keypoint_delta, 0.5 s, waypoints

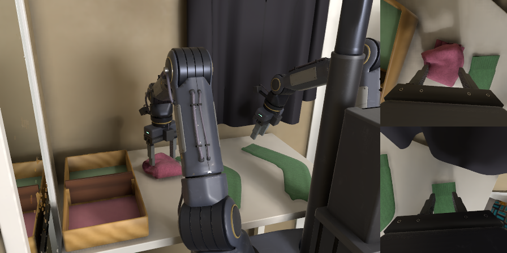R 257 509 1183, -27 92 27, 71 0 70, 42. L -88 531 1027, 0 100 0, 75 0 67, 76. Base. Camera 580, 0 38 93, 100 -1 0

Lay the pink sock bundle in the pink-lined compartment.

R500500500 L500530499492500495507500508 B500500500
